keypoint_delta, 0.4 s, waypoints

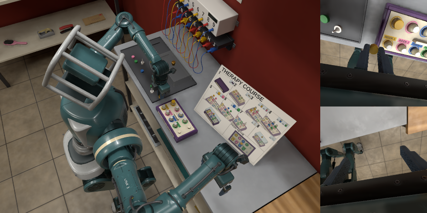R 193 889 285, 0 100 0, 45 0 -89, 110. L 1 1035 776, -1 100 0, 48 0 -88, 19. Base. Camera 1937, 0 83 56, 100 0 0

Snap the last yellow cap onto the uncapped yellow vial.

R500500500 L517511464496500507506501492 B500500500
